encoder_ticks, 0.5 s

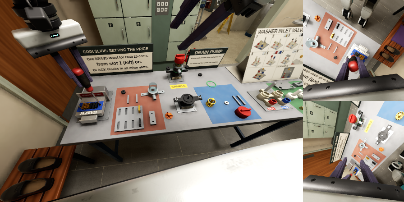R joints 115 56 -67 118 -77 90 144, 428 -159 350, 50 32 -80, -81 -16 -57, 54. L joints 112 34 -92 90 -73 100 -89, 477 161 210, 1 1 -100, -56 83 0, 29. Torso joints 369. Base. Head -13 52. Camera 143 -17 452, 61 -14 -78, -22 -98 0
3359,2682,1284,3391,1176,3074,3686,54,3317,2433,1000,3072,1221,3185,1035,29,369,0,0,2048,1904,2635

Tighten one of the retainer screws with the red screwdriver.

3359,2682,1284,3391,1177,3075,3687,54,3305,2434,1024,3063,1218,3203,816,0,369,0,0,2048,1904,2634
